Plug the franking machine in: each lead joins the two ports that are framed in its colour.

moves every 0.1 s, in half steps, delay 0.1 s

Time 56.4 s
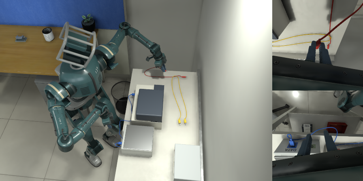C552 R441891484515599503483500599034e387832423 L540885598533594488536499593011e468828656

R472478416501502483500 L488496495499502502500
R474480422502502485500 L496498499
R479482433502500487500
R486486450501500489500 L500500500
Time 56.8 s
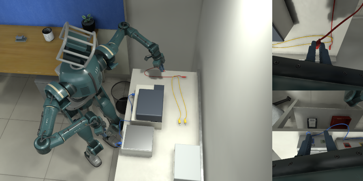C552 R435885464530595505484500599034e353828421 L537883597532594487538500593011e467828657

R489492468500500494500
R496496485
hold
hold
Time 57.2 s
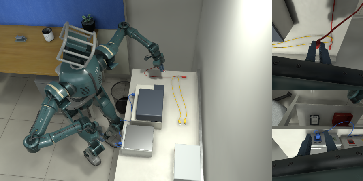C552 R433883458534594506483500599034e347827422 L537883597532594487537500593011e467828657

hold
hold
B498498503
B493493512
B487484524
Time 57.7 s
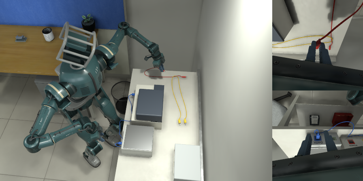C552 R433883458534594506483500599034e347827422 L537883597532594487537500593011e466828657

B481476536
B477471543
B475470545
B477472542
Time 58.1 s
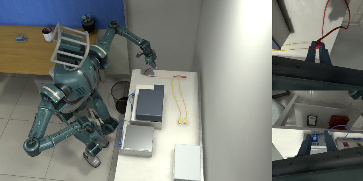C552 R430883460533594509473500596034e348827416 L520883609533594490528500596011e443828661

B481477536
B487484525
B494493512
hold
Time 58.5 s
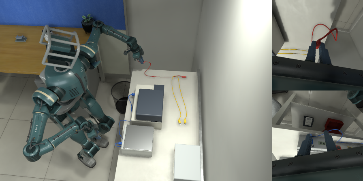C552 R426883463532594513463500593034e350827409 L499883620534594494517500599011e417828664

hold
R500500500
hold
hold
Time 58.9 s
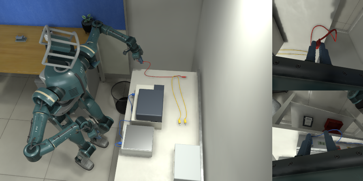C552 R426883463532594513463500593034e350827409 L498883620534594494517500599011e417828664

hold
L486502479501500504500
L470504454502498506500
L458506433503498510500
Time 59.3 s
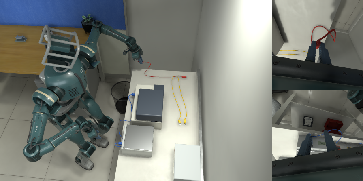C552 R426883463532594513463500593034e350827409 L497884619533594494517500599011e417827664

L449508417501498512500
L445510408501498512500e555498488
L444510406501498512500e569502480
L452508404501498510500e584500472
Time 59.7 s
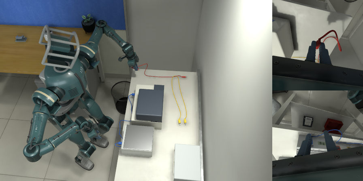C552 R426883463532594513463500593034e350827409 L486885602525597497515500599011e426826662

L457506400500498508500
L465506398500498506500
L468506397499500504500
L472506394
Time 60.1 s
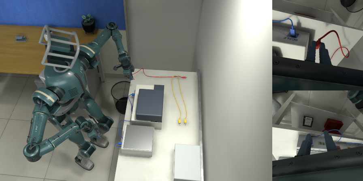C552 R426883463532594513463500593034e350827409 L477887580519598498513499599011e448825653

L476504394498500501500
L478504394498500499500
L478506394497500497500e581498381
L481506395498500494500
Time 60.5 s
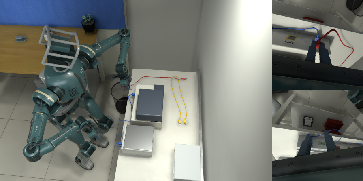C552 R426883463532594513463500593034e350827409 L472888557519598498514499599011e471826632

L484504399498500492500
L483504405497500490500
L482504409497500488500
L482506414497500488500e514504390
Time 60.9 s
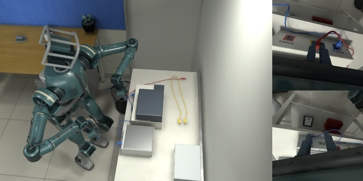C552 R426883463532594513463500593034e350827409 L468889535525597497513499599011e483826605

L482506416497500488500e508498398
L485504417496502487500
L485504417496500487500
L485504417498500486500
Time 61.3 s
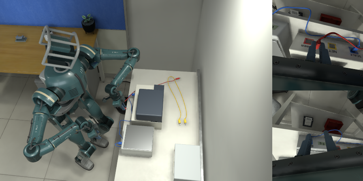C552 R426883463532594513463500593034e350828409 L465890516534594496514500599011e485827582

L483506418499500488500
L485504419497500488500
L487504425497500488500
L489502441497502490500e475496441
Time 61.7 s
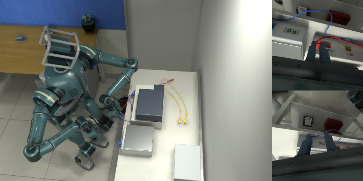C552 R426883463532594513463500593034e350828409 L462891498543590495513500599011e481829561

L491502461498502494500
L496500480499500496500
hold
L500500500
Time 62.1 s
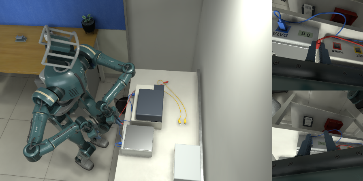C552 R426883463532594513463500593034e350827409 L460892489547588494513500599011e477829552

hold
L502502506
L510518528
L522534554
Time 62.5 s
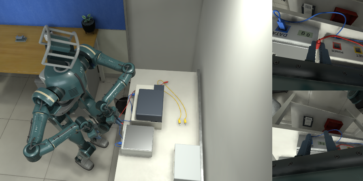C552 R426883463532594513463500593034e350827409 L461892490548588494513500599011e477829552

L526544570499500498500
L527544571
L525540566e516510558
L524534554e512506549
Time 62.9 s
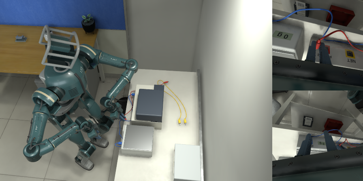C552 R426883463532594513463500593034e350827409 L466902504548587493513500599011e481833564

L520522534501498498500e509502533
L517510516
L516502504
L516500499500500500500
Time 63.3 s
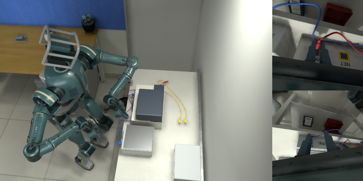C552 R426883463532594513463500593034e350828409 L470906511549587494513500599011e483834572

L516500498
L516500498
L518500497
L520500496
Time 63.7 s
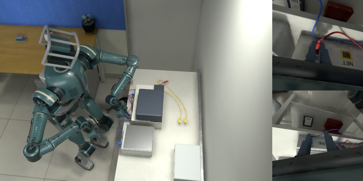C552 R426883463532594513463500593034e350827409 L473906510549587494513500599011e484834573

L524498497
L527500499
L524500497
hold
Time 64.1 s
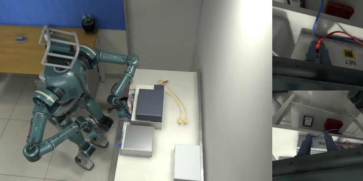C552 R426883463532594513463500593034e350827409 L475906510547588494513500599011e484833575

L518500499
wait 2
L513500501
L506500500
L501500502
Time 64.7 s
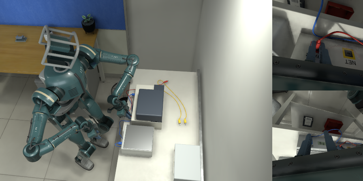C552 R426883463532594513463500593034e350827409 L475906510547588494513500599011e484833575

L496500501
hold
hold
L498500501500500500514
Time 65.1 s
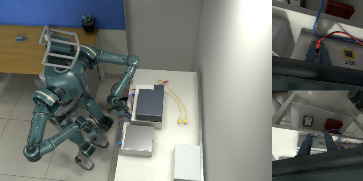C552 R426883463532594513463500593034e350827409 L475906510549587494513500599011e484834574

L498496501
L488476503e501482498
L479454506
L474442518501502504500
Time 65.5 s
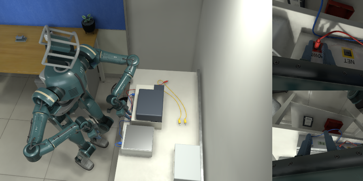C552 R426883463532594513463500593034e350827409 L474904510549587494513500599025e484832574

L479442537503502510495
L492456567502502516500
L504472593504504522500e505474619
Re502498499 L511480605505506526500e491474638
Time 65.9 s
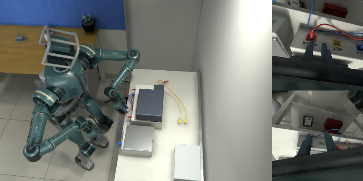C552 R426883463532594513463500593034e350827409 L470892519543590494514500599020e485826584

L512482607505506526500e475480646
L516484606504508522500e459488641
L519482605505510519500
L522486606505512517500
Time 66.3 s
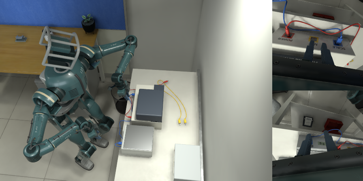C552 R426883463532594513463500593034e350827409 L472888542526596495520500598020e480822615

L526490605506514515500
L535490602506516513500
L545492599505520509500
L557494592504526505500
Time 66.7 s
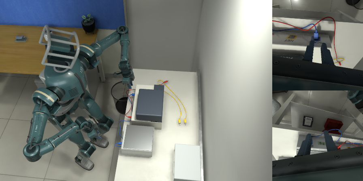C552 R426883463532594513463500593034e350827409 L478885565514599495530500595020e463823641

L569496582503530503500
L580500569502532501500
L589504556502536499500
L596510537499538498500
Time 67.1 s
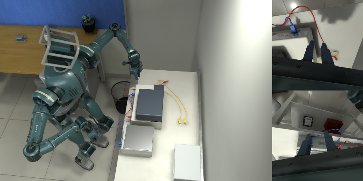C552 R426883463532594513463500593034e350827409 L492884583509599494549501587020e451825651

L597516520499538496500
L598524499499538496500
Re499500498 L599530482499540496500e560492448
L598536470497538497500e562492439
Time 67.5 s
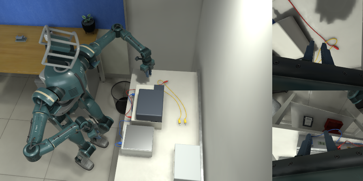C552 R426883463532594513463500593034e350827409 L513887588508599490572501570020e457825647

L593540469496534495500
L572556475499528496500
L548566480499520498500
L524560489499510498500
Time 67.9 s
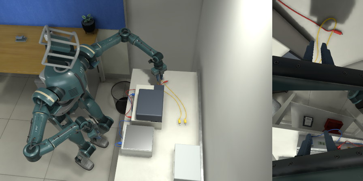C552 R426883463532594513463500593034e350827409 L533897583507599486587501550020e470825633

L507542494
L499520498
L499506498
hold
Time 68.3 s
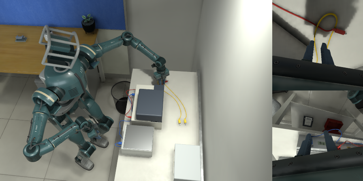C552 R426883463532594513463500593034e350827409 L536906581507599485589500546020e473828629

hold
L490514503500498500500
L481528505500496500500
L481536505500494500500
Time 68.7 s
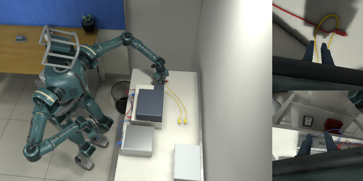C552 R426883463532594513463500593034e350827409 L535908582508599485588500547020e473829629

L488536503
L494530502
L498522501
hold
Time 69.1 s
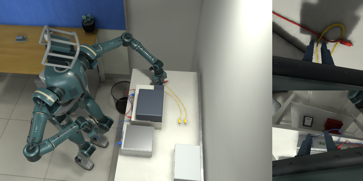C552 R426883463532594513463500593034e350827409 L532915582508599485587500549020e472831630

L500502500
L500500500500500500480
hold
hold
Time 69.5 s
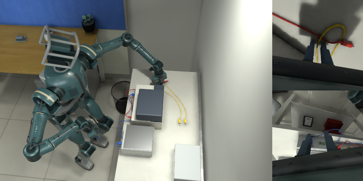C552 R426883463532594513463500593034e350827409 L532916582508599485587500549013e472831629

hold
hold
hold
L501480502e497484505
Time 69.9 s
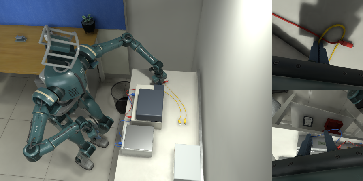C552 R426883463532594513463500593034e350827409 L532916582508599485587500549002e472831629

L505460503
L515448510
L526448518499500498500
L539458526498500494500
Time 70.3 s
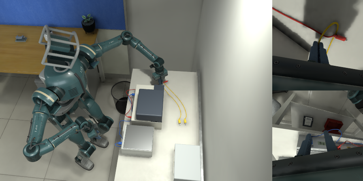C552 R426883463532594513463500593034e350827409 L536906585509599485587500549002e471828631

L548472530499498488500
L555486532499500482500
L559498531498500478500
L556514528496500480500
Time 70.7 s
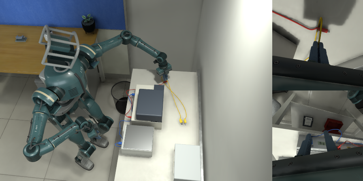C552 R426883463532594513463500593034e350827409 L545902591519597484587491549002e471827631

L551524525498500484500
L546534522499500488500
L538538516
L526534511
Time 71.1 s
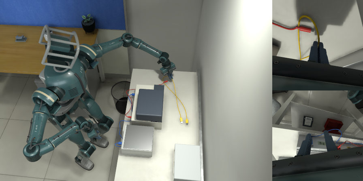C552 R426883463532594513463500593034e350827409 L556908596529594482585483549002e473831628

L517524508
L509512504
L502504501
hold
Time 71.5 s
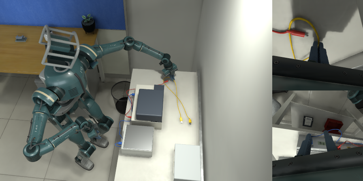C552 R426883463532594513463500593034e350827409 L560913597529594482585483549002e475835623

hold
L500510500
L500518500500500500517
L500514500
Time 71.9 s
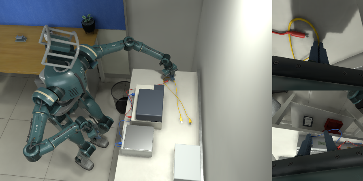C552 R426883463532594513463500593034e350827409 L560914597529594483585483549005e475835623

hold
hold
L499494498
L500468500e497478511
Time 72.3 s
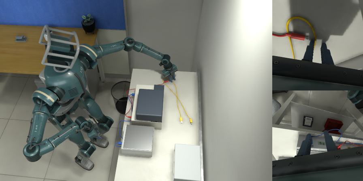C552 R426883463532594513463500593034e350827409 L560915597529594483585483549019e475836623

L500442500500498500506e495466518
L498444501498492501500e493468519
L498462501499486502500e493480512
L494482502499478504500e498490507
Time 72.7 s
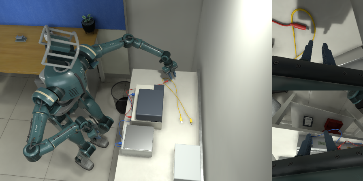C552 R426883463532594513463500593034e350827409 L559905597530594483583483553025e475831626

L492496500497470505500e497492505
L490504501497466505500
L490504501497464505500
L491502498497464505500
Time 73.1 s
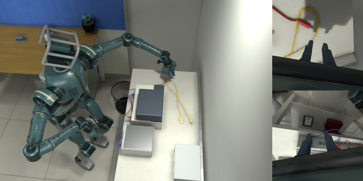C552 R426883463532594513463500593034e350827409 L557904598529595488570487570025e474829627

L492502500497464505500
L489504499495464505500
L489504499495464505500
L490504501497464505500
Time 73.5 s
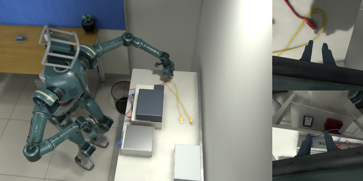C552 R426883463532594513463500593034e350827409 L555904597528596493548492587025e474828627

L489504499497464505500
L490504501497464505500
L488502501497464505500
L487502499497464505500e505490495
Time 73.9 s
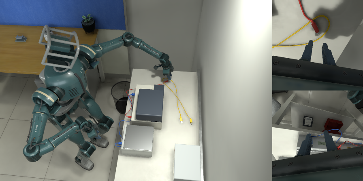C552 R426883463532594513463500593034e350827409 L553905598525597499522495597025e474828627

L489504499495464505500
L489502499495464505500
L489504499497464505500
L489502497497464505500
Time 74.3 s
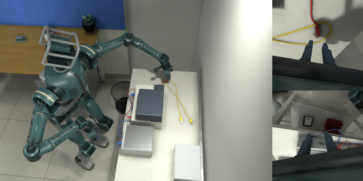C552 R426883463532594513463500593034e350827409 L550906598521598503495498600025e475827626

L489502499497464505500
L489504499497466505500
L489504499497470505500
L494502500497478503500
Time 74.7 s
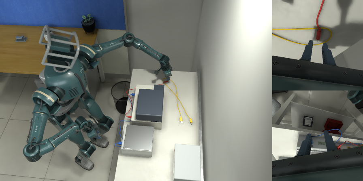C552 R426883463532594513463500593034e350827409 L548907597516599506469500595025e476827624

L496502499499486502500
hold
hold
hold
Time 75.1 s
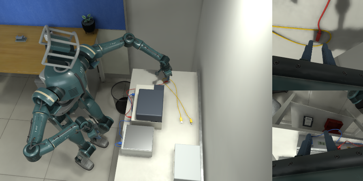C552 R426883463532594513463500593034e350827409 L547907597514599506460500592025e476827624

L496514499500502500500
L493528498500504500500
L495534497
L497530497500502500500
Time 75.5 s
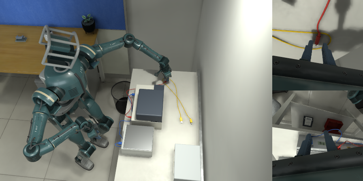C552 R426883463532594513463500593034e350827409 L546911597514599506462500593025e476829624

L498526499
L500520500
L500512500
hold
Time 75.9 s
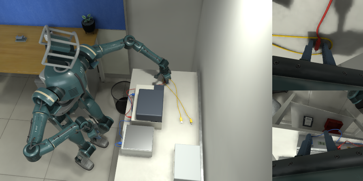C552 R426883463532594513463500593034e350827409 L546916596514599506462500593025e476831622

hold
L500498500500500500474
hold
L500500500
hold
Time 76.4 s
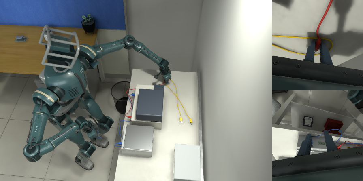C552 R426883463532594513463500593034e350827409 L546916596514599506463500593012e476831622

hold
hold
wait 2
L498478501e498484507
L494452500498502501500e493472519
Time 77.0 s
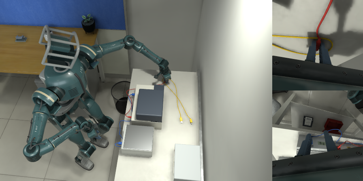C552 R426883463532594513463500593034e350827409 L546916596514599506463500593011e476831622

L473436499496508499500
L448432500496514499500
L430436501494518500500
L417444501492522500500
